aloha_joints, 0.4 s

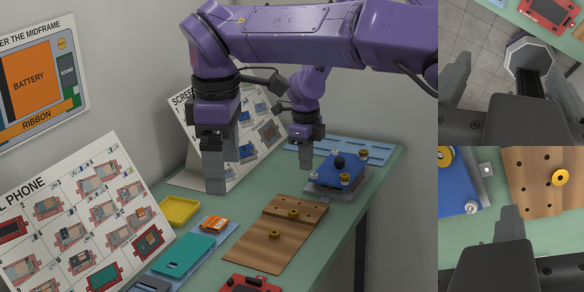R joints 140 29 10 117 -44 -42 -111, 441 -273 119, 0 0 -100, 35 94 0, 0. L joints 152 36 33 89 -13 -102 57, 518 277 394, 0 0 -100, 0 -100 0, 94. Torso joints 796. Base. Camera 328 1031 803, 22 -88 -43, -97 -21 -7
[2.652, 0.628, 0.577, 1.554, -0.219, -1.772, 0.999, 1.00, 2.438, 0.502, 0.181, 2.033, -0.764, -0.731, -1.940, 0.00, 0.796, 0.000, 0.000, 0.000]

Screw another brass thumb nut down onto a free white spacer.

[2.651, 0.628, 0.577, 1.552, -0.219, -1.773, 0.997, 1.00, 2.346, 0.393, 0.274, 1.974, -0.728, -0.710, -1.871, 0.40, 0.796, 0.000, 0.000, 0.000]
